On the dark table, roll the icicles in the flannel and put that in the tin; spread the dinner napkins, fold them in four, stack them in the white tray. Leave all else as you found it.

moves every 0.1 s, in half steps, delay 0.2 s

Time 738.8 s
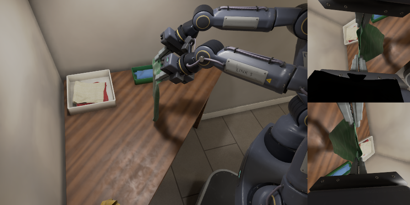C552 R506638416437578496423437493002e620587405 L509638391438574525578563507002e607587330

R490476508504486507500 L503478510499484507500
R496486500 L501486502500492504500
hold
R501498497
L501500497
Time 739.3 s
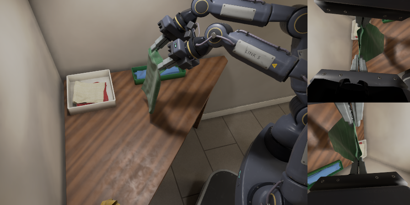C552 R503632419433574489428433481002e619589408 L510632395430570513571567519002e611593336

hold
hold
R502498495
R501498493 L500498496
hold
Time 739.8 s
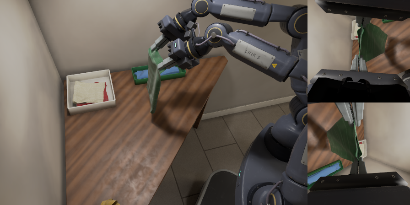C552 R503632420433574489428433481002e619590408 L510632395430571513572567519002e611593336

R501498497
hold
R501498497500498500500
hold
hold
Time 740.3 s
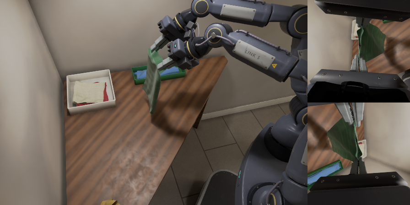C552 R503632419433574489428433481002e619589408 L509632395430571513572567519002e610592336

hold
hold
hold
hold
hold
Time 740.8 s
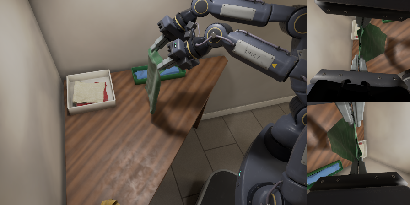C552 R503632419434574489429433481002e618590408 L509632395430571513572567519002e610592336

hold
hold
hold
B503500500
B512500500
B525500500
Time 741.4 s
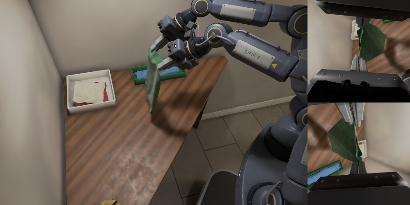C552 R503632419434574489429433481002e618590408 L509632395430571513572567519002e610592336

B537500501
B547500501
B555500501
B558500501
B562500501
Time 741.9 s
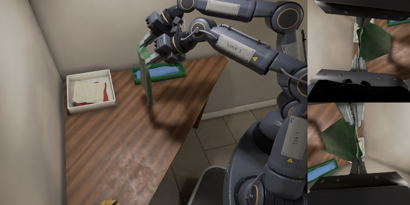C552 R489632426433574489429433480002e604590416 L496632402430570513571567520002e596593344

L503498496 B562500501
B557500501
B551500500
B541500500
B530500501
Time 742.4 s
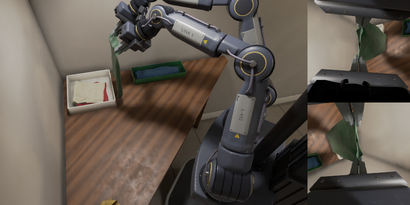C552 R459632442434574488429433480002e575590432 L466632417430571513572567520002e568592360

B518500501
hold
hold
hold
hold
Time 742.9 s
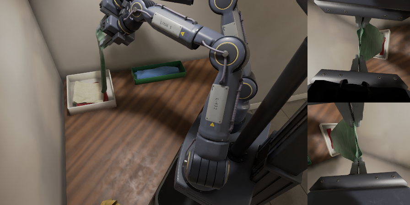C552 R447632448434574488429433480002e563589438 L454632424430571513571567520002e556592366

hold
hold
hold
hold
hold
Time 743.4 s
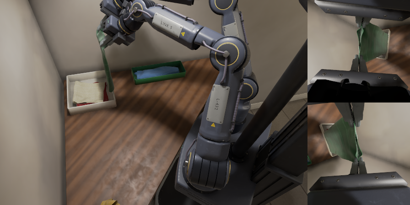C552 R447632448434574488429433480002e563590438 L454632424430571513572567520002e556592366

hold
hold
hold
hold
hold
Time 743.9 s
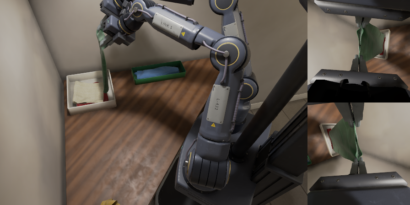C552 R447632448434574488429433480002e563590438 L454632424430571513571567520002e556592366

hold
hold
hold
hold
hold
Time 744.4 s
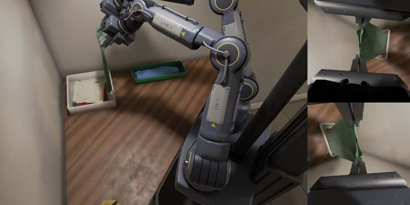C552 R447632448434574488429433480002e563590438 L454632424430571513571567520002e556592366

hold
hold
hold
R497510495 L497510495
R493520492500502500500 L492520493
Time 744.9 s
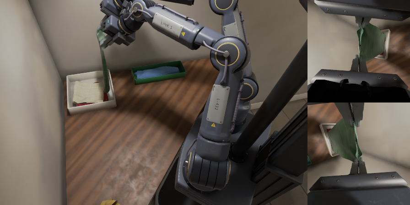C552 R447632448434574488429433480002e563590438 L454632424430571513571567520002e556592366

R491528491 L489526492500502500500
R492528493 L491528491
R497528495 L496528493
R503528496 L503528496
R509524500502502499500 L509524500502500499500
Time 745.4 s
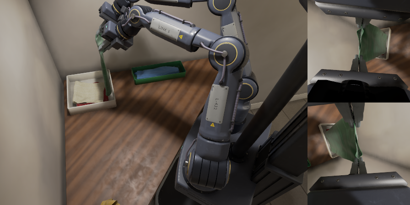C552 R445639447434574489428433481002e561591439 L452639423430571513572567519002e555593367

R517520502 L516520500
R522514502501500497500 L522516502501500497500
R525512504502498495500 L525514504502500495500
R525512504 L525512504
R525510504503500496500 L525510504501500497500
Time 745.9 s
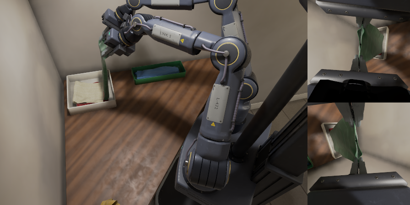C552 R448644448434575490428434481002e563590439 L455644423431571514572566519002e557594368

R524508503502500495500 L525508504502500495500
R524506503 L524506503
R523506504501500497500 L522504502503500496500
R521504505501500497500 L522504502501500497500
R513502502501500497500 L513502500
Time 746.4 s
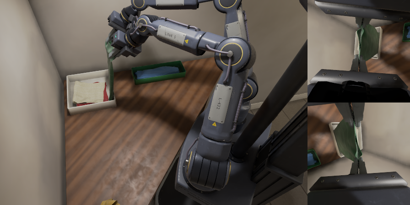C552 R455648450438578490425437480002e568588440 L462648425434574515575563520002e560593367

hold
L501500497
hold
L501498497
hold
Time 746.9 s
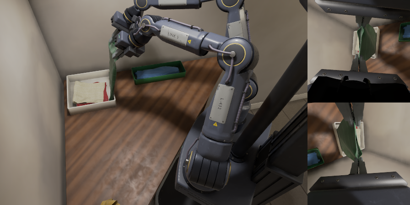C552 R457648450439578491424438480002e569588440 L464648426435575515576562520002e561594367

hold
hold
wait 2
R497506495 L495506496
R492512493 L490512494
R487516493 L487514493
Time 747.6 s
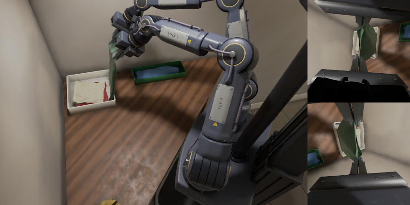C552 R457648450439578491424438480002e569588440 L464648426435575515576562520002e561594367

R483514493 L485514494
R479510491499500503500 L480512493501500502500
R476508490500500504500 L475508491500500504500
R474508489500500504500 L474508489498500505500e490510515
R472508490498500505500 L474508489e490510515
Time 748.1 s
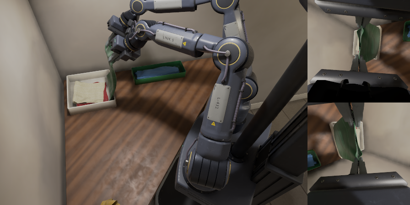C552 R452652449438578490425437480002e565590441 L459652425435574515575562520002e558594368

R472508490 L472508490500500504500e482508510
R469508489500500504500 L469506489500500504500e479506507
R469506489500500504500 L468506488500500504500
R469504489 L469506489
R469506489499500503500 L469506489499500503500
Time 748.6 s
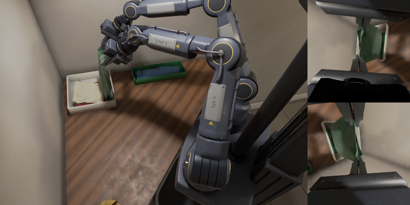C552 R444655447435575490427434480002e559593441 L451655422432572514573565520002e555596371

R467506490500500504500 L467506490499500503500
R467506490498500505500 L467506490500500504500
R467506490 L469506489500500504500
R468506492500502504500 L469506489497500504500
R470504491500500504500 L468506492497500504500
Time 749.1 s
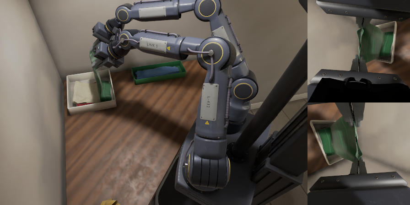C552 R435657445433573489429432481002e551598440 L441657420430570514571568519002e549597372

R470504491500500504500 L470506491500500504500
R472504490 L472504490
R472504490499500503500 L472504490500500504500
R473504492499500503500 L473504492
R474504494500500504500 L474504494499500503500
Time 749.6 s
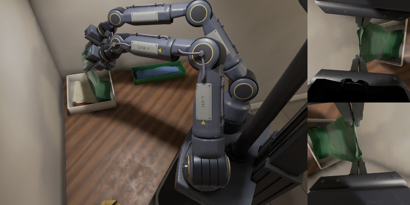C552 R425659443430571489431430482002e543604439 L432659418427567513568571518002e541600374

R475504491500500504500 L473502492499500503500
R477504492499500503500 L477504492500500504500
R481504494499500503500 L480504493
R481504494499500503500 L483502493499500503500
R484502495499500503500 L484502495
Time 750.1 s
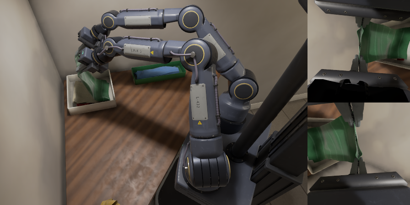C552 R419661441429569488433428482002e538608438 L425661417425566512567572518002e537601375

R491500496 L491502496
R498498496
hold
hold
hold
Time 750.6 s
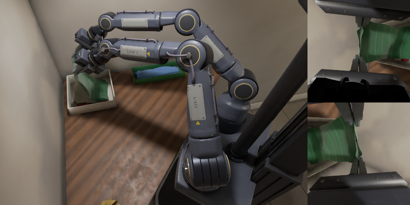C552 R416662441428568488434427482002e535611437 L422662416425565512566573518002e534602375

hold
R502498499
R504498500
hold
hold
hold
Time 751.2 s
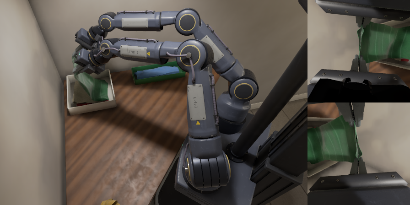C552 R416662441428568488434427482002e536611437 L422662416425565512566573518002e534602375

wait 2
R492498498499500503500 L495500498499500503500
R482502496500500504500 L487502498
R477512496500500504500 L482510496500500504500
R479518495 L480516497500500504500
R482522496499500503500 L480522497
R485524497 L483526498499500503500
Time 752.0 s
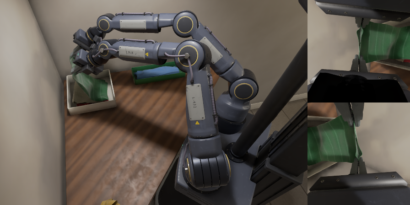C552 R413663440426567488436425482002e533614437 L420663416424564512565574517002e533604376

R488528500499500503500 L486528496
R494530501 L490530499499500503500
R496532500499500503500 L493532499
R497532499499500503500 L496532500499500503500
R500532500 L499530498
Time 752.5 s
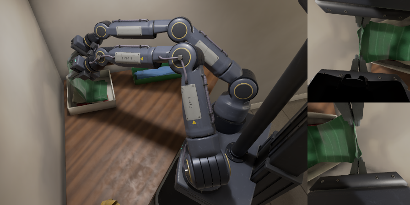C552 R408670441425565487437424483002e530620437 L415670416422562511563576517002e529609379

R504530503 L502530499
R510530501 L508530502502500499500
R514530501502500499500 L514530504
R518524504501500497500 L518526504501500497500
R523522505501500497500 L521524505
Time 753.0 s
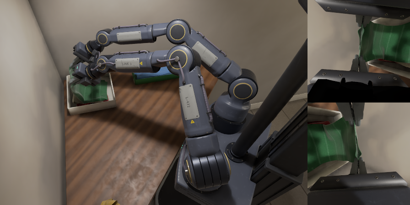C552 R409680441425564487438424483002e529624440 L415680416422561511562576517002e528614383

R526522506503500496500 L523522505502500495500
R525522504502500495500 L523522505502500495500
R525524504502500495500 L523522504502500495500
R523522505502500495500 L523522504502500495500
R523522505502500495500 L525522504502500495500
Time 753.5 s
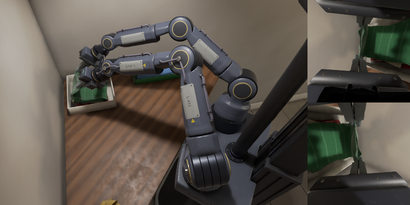C552 R414687443427567488435426483002e532622443 L420687418424564512565574518002e531615384

R525522504502500495500 L525522504502500495500e510512510
R525522504502500495500 L523522504502500495500e509512509
R525522504502500495500 L523522504502500495500e503506505
R525522504502500492500 L523522504502500492500e497500499
R523518505503500489500 L523520504502500492500e493496495
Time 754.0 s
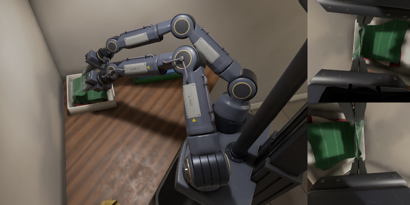C552 R421694445431571489431430482002e534620445 L427694420428568513569570519002e534617386

R523518504503500489500e493496488 L520520503503500489500e487494493
R522518502503500489500 L520518503503500489500e487494493
R522520502503500489500 L523518504503500489500
R521520505503500489500 L521518505503500489500
R520516503503500489500 L518516504503500489500
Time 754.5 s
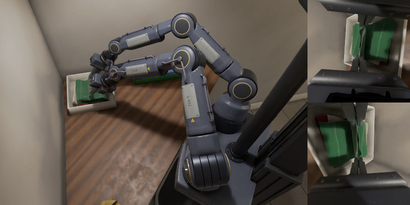C552 R427700446438578491425437480002e534619443 L433700421434574515575563520002e532615385

R520516503503500489500 L517514502503500489500
R517512502503500489500 L517514502503500489500
R517510502504500491500 L517512502503500489500
R517512502504500491500 L517512502504500491500
R517512502501500490500 L517512502504500491500
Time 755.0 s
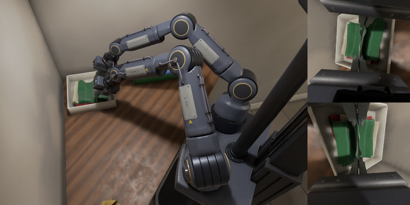C552 R432704448445583492419445479002e533619441 L437704423441579516581555522002e529614383

R515512503501500490500 L515512503502500492500
R514508504502500492500 L513508502502500492500
R509504500 L509504500502500495500
L504500498
hold
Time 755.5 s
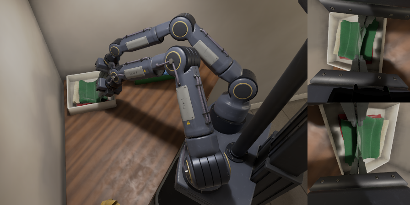C552 R436708449453588494415453477002e532619440 L441708424449584519585547523002e526612381

hold
hold
R502498499500500500526 L502498499500500500532
hold
hold
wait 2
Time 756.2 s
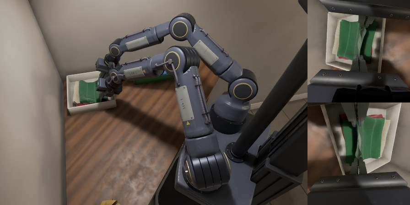C552 R436708449453588494415453477009e532619440 L441708424449584519585547523002e526612381

hold
hold
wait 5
R504498498501500497500 L504498498501500497500
R506498499502500492500 L506498499502500492500
R509496500505500484500 L509496500505500484500
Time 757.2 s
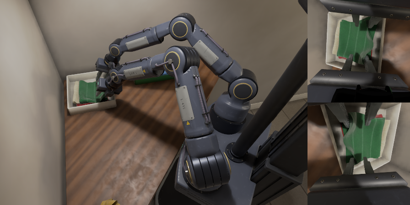C552 R436708449453588494415453477028e532619440 L441708424449584519585547523034e526612381

R512492500508500477500 L512492500506500478500
R514488501507500476500 L515488503507500476500
R515484503507500476500 L515484503507500476500
R514482501506500478500 L513482502506500478500
R509480500503500485500 L510478501505500484500
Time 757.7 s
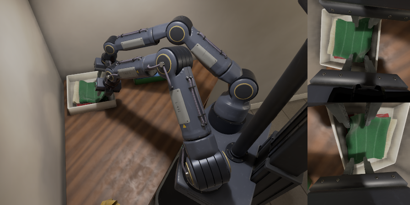C552 R439707449468595498408468476028e529620435 L444707424463590522592532525034e518608375

R507478501502500492500 L509476500501500490500
R507476501503500494500 L507476501502500495500
R506478499 L506480499503500496500
R504490498 L504490498
hold
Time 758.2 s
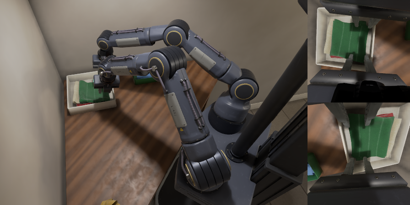C552 R441701450481598502405482475028e526622431 L446701425475593526595518526034e514604369

hold
hold
R504486498 L504486498
R505472497 L505472497
R509456495 L509456495
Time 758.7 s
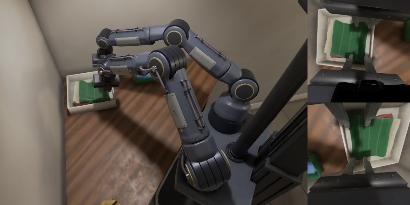C552 R441700450481598502405482475028e527621431 L447700425476594526595517526034e514604368

R512448493 L510448492
R510454492 L510454492
R506468494 L507470496e512490498
R504484498 L504484498
hold
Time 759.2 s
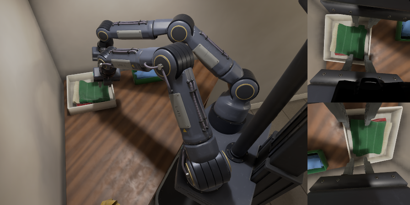C552 R443688449481598502405482475028e530615430 L449688424476593526595517526034e518598365

hold
R504498498
hold
hold
hold
hold
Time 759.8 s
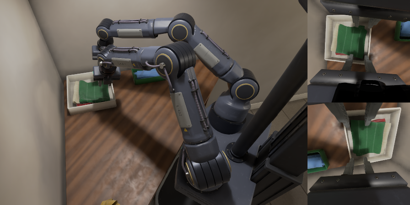C552 R443688449481598502405482475028e530614430 L449688424476594526595517526034e519598365

B496500500
B484500500
R504496498500500500500 B468500500
B456500500
B450500500
B450500500
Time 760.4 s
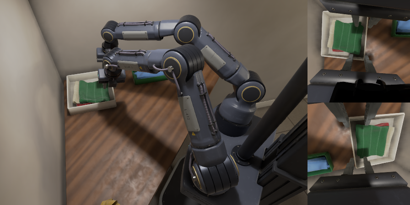C552 R452688444481598502405482475028e536614427 L457688419476594526595517526034e525598362

B456500500
B469500500
B484500500
hold
hold
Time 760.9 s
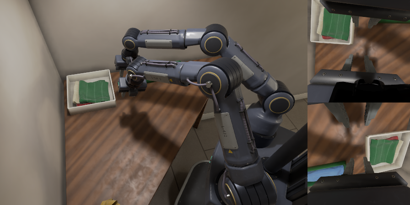C552 R472687433481598502405482475028e558615415 L478688408476593526595517526034e547598350

hold
hold
hold
hold
hold
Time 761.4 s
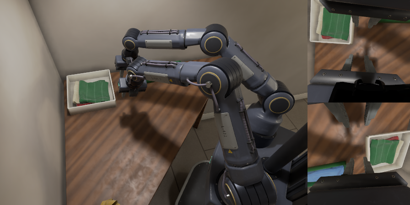C552 R472688433481598502405482475028e558615415 L477688408476594526595517526034e547598350

R509496500498502501512 L499496482499498498510
R520492498495506503500 L497494461498494496500
R530490497491508505500 L492490436499492494500
R539488497488510507500 L490486414497488490500
R542486498485514506500 L489484401496486489500
R547484499483514507500 L488486395494486489500
